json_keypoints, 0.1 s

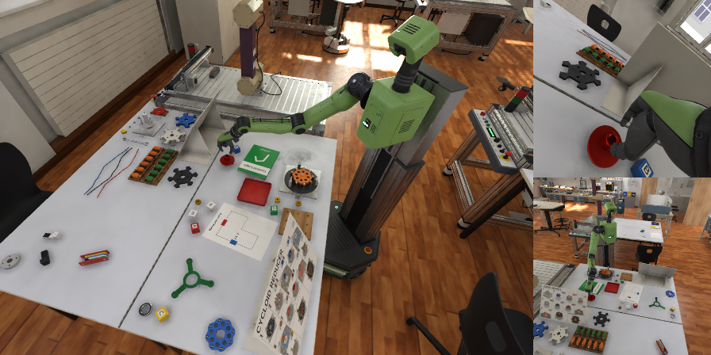R 633 -434 818, 0 0 -100, 73 -69 0, 21, tips 15 21 124, 15 72 125, 6 43 74, -10 40 67. Base. Camera 876 629 1789, -28 -61 -74, -92 39 3
{"arm": {"points": [633.5, -434.4, 937.8, 618.5, -419.9, 817.8, 648.2, -448.1, 817.7], "thumb": [15.3, 21.5, 124.2], "index": [15.5, 71.6, 125.1], "middle": [6.2, 43.2, 74.0], "ring": [-9.9, 40.2, 66.5]}, "base": [0.0, 0.0, 0.000]}

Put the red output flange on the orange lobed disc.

{"arm": {"points": [632.9, -434.4, 926.2, 617.6, -420.5, 806.2, 647.9, -448.4, 806.2], "thumb": [15.4, 21.2, 124.2], "index": [15.4, 71.8, 125.1], "middle": [6.1, 43.2, 74.1], "ring": [-9.9, 40.2, 66.6]}}
